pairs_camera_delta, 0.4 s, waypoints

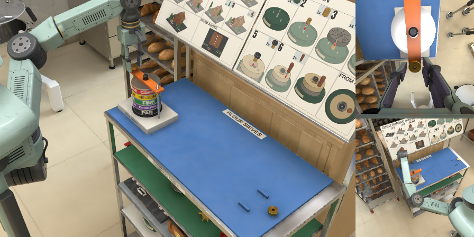R -158 -197 1469, -1 78 63, -82 36 -45, 37. Camera 962, 0 -78 -63

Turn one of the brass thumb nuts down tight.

position x=+0 y=-1 z=+0 rotation rx=+0.2 ry=-40.3 rz=-32.7
